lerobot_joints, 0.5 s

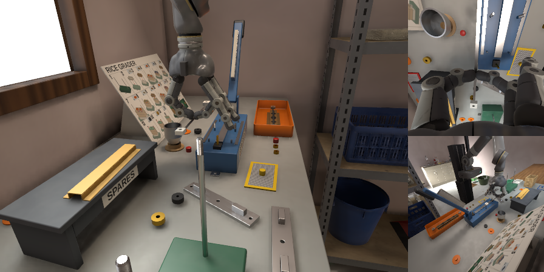R joints -14 50 -55 98 29 69 112, 583 -231 141, 0 0 -100, -99 15 0, 0, tips 0 -13 158, 30 106 172, 0 10 160, -30 101 174. Torso joints 786. Base. Camera 482 397 356, 11 -91 -39, -99 -11 -4
{"j1.pos": -14.3, "j2.pos": 50.2, "j3.pos": -54.5, "j4.pos": 97.6, "j5.pos": 28.9, "j6.pos": 68.5, "j7.pos": 112.2, "grip.pos": 0, "thumb_x.pos": 0.0, "thumb_y.pos": -12.5, "thumb_z.pos": 157.8, "index_x.pos": 30.3, "index_y.pos": 106.1, "index_z.pos": 171.6, "middle_x.pos": 0.0, "middle_y.pos": 9.5, "middle_z.pos": 159.8, "ring_x.pos": -30.3, "ring_y.pos": 100.9, "ring_z.pos": 174.1, "t1.pos": 785.8, "forward.pos": 0.0, "left.pos": 0.0, "turn_left.pos": 0.0}

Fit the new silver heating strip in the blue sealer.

{"j1.pos": -4.3, "j2.pos": 48.7, "j3.pos": -53.3, "j4.pos": 103.1, "j5.pos": 31.2, "j6.pos": 63.5, "j7.pos": 100.3, "grip.pos": 0, "thumb_x.pos": 0.0, "thumb_y.pos": -6.9, "thumb_z.pos": 154.4, "index_x.pos": 30.3, "index_y.pos": 108.5, "index_z.pos": 169.9, "middle_x.pos": 0.0, "middle_y.pos": -2.0, "middle_z.pos": 153.1, "ring_x.pos": -30.3, "ring_y.pos": 100.5, "ring_z.pos": 174.3, "t1.pos": 785.8, "forward.pos": -0.1, "left.pos": 0.0, "turn_left.pos": 0.0}
